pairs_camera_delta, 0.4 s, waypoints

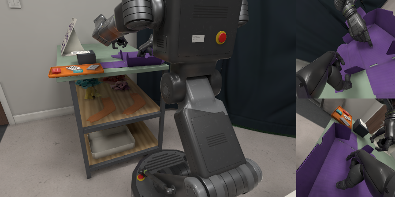R -27 -268 1240, -3 89 45, -99 4 -14, 56, tips 16 -3 124, 15 93 125, 6 43 74, -10 40 66, -22 39 59. L -202 -358 1266, 0 81 59, -85 31 -42, 20, tips 17 -22 107, 17 -71 108, 6 -43 74, -10 -40 66, -21 -39 60. Base. Camera 1148, 2 -90 -44

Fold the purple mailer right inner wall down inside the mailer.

R: position x=+3 y=+13 z=+6 rotation rx=+0.1 ry=+0.5 rz=+0.4 grip=-3 thumb thumb_x=-1 thumb_y=+5 thumb_z=+1 index index_x=+0 index_y=+4 index_z=+0 middle middle_x=+0 middle_y=+0 middle_z=+0 ring ring_x=+0 ring_y=+0 ring_z=-1 little little_x=+0 little_y=-1 little_z=-1 | L: position x=+1 y=+25 z=+27 rotation rx=+0.0 ry=+0.0 rz=+0.0 grip=-4 thumb thumb_x=+1 thumb_y=-4 thumb_z=+0 index index_x=+1 index_y=+4 index_z=+0 middle middle_x=+0 middle_y=-1 middle_z=+0 ring ring_x=+0 ring_y=+0 ring_z=-1 little little_x=+0 little_y=+0 little_z=-1 | base forward=+0 left=+0 turn_left=+0.0
